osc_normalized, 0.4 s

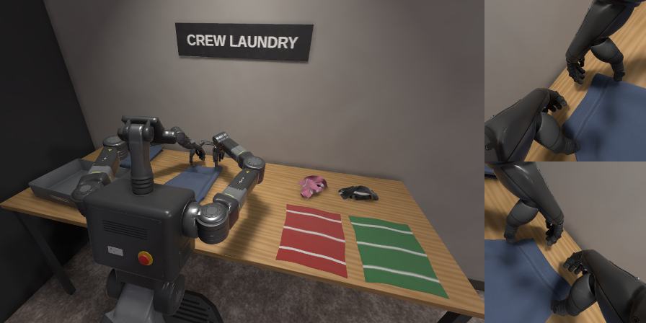R 683 -9 57, -7 5 -100, 92 39 -5, 69, tips 15 5 124, 22 89 125, 4 89 125, -13 90 122, -28 91 109. L 684 109 57, -7 -4 -100, -91 42 4, 73, tips 15 -3 125, 21 -91 125, 4 -91 125, -13 -92 122, -27 -92 108. Base. Camera -394 -418 733, 84 19 -50, 23 -97 2

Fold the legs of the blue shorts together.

[0.013, 0.018, -0.157, 0.000, 0.000, 0.000, -0.48, 0.000, 0.000, 0.000, 0.000, 0.000, 0.000, 0.000, 0.007, 0.000, 0.000, 0.000, 0.000, 0.000, 0.000, 0.000, 0.006, -0.003, -0.161, 0.000, 0.000, 0.000, -0.53, 0.000, 0.000, 0.000, 0.000, 0.000, 0.000, 0.000, 0.000, 0.000, 0.000, 0.000, 0.000, 0.000, 0.000, 0.000, 0.000, 0.000, 0.000]
